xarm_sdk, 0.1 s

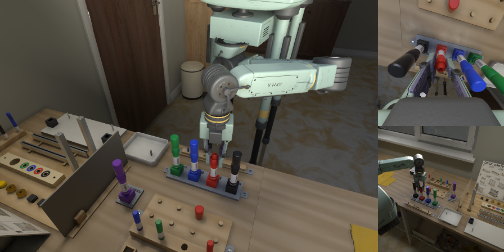R 602 148 868, -1 0 -100, 43 -90 0, 23. Base. Camera 1020 357 1355, -64 -46 -62, -57 82 -2
arm.set_servo_cartesian([602.3, 148.1, 867.9, -179.8, 0.2, 25.7])
arm.set_gripper_position(163)
base.move(0.0, 0.0, 0.0)

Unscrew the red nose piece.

arm.set_servo_cartesian([602.2, 148.3, 867.8, -180.3, 0.3, 54.7])
arm.set_gripper_position(0)
